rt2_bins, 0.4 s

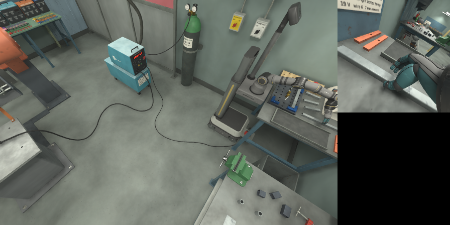R 663 -41 221, 34 0 -94, 0 -100 0, 37, tips 13 15 105, 18 64 106, 4 64 105. Base. Camera -5 -1397 1325, -36 43 -83, 78 63 -2

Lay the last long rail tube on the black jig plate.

0 128 128 128 128 128 128 138 128 128 128 128 128 128 128 128 128 128 128 128
